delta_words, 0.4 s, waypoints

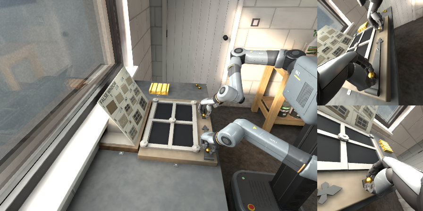R 275 691 895, -1 100 0, -67 -1 74, 16, tips 17 30 123, 25 63 124, 6 63 124, -13 42 57. L 238 689 613, -2 100 1, 46 2 -89, 17, tips 17 -30 123, 25 -64 124, 6 -62 124, -13 -42 58. Base. Camera 718, -1 57 82, 100 1 0

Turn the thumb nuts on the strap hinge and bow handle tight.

R right 1 up 2 cw 4 close 15t503520493i499488496m500492496r500501500 L left 1 up 1 cw 5 close 15t501480494i499511496m500509496r500499499 B500500500
